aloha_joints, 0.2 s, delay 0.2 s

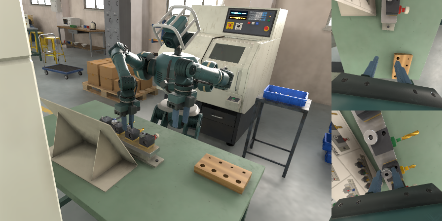R joints 116 0 -130 61 -46 72 154, 551 -17 127, 0 0 -100, -95 32 0, 27. L joints 105 25 -84 46 -89 108 -89, 603 253 245, 0 0 -100, -93 36 0, 46. Torso joints 362. Base. Camera 1327 496 631, -84 -35 -41, -41 91 6
[1.825, 0.431, -1.472, 0.796, -1.546, 1.879, -1.555, 0.42, 2.025, -0.002, -2.272, 1.072, -0.801, 1.263, 2.683, 0.24, 0.362, 0.000, 0.000, 0.000]

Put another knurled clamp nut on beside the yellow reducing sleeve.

[1.824, 0.431, -1.472, 0.795, -1.546, 1.879, -1.557, 0.42, 1.986, 0.028, -2.189, 1.074, -0.891, 1.307, 2.186, 0.38, 0.362, 0.000, 0.000, -0.001]
